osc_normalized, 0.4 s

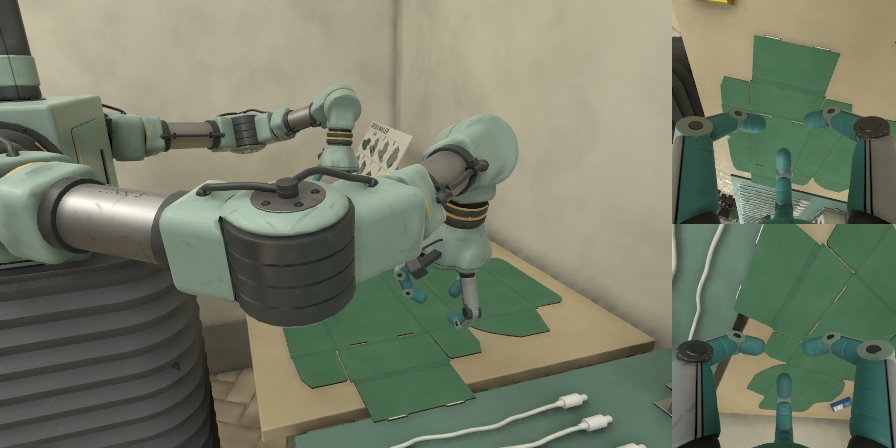R 578 -257 114, 0 21 -98, 2 98 21, 46, tips 0 -31 133, 27 15 132, -27 15 132. L 542 169 135, -12 -13 -98, 76 62 -18, 46, tips 0 33 136, 26 -15 133, -26 -15 132. Base. Camera 287 -734 441, 26 90 -34, 96 -28 -3

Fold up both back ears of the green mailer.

[0.138, 0.137, -0.229, 0.038, -0.002, -0.005, 0.34, 0.000, 0.000, 0.000, 0.000, 0.000, 0.000, 0.000, 0.000, 0.000, 0.218, -0.090, -0.146, -0.047, 0.046, 0.764, 0.34, 0.000, 0.002, -0.009, 0.012, -0.011, 0.003, -0.019, -0.011, 0.009, 0.000, 0.000, 0.000]
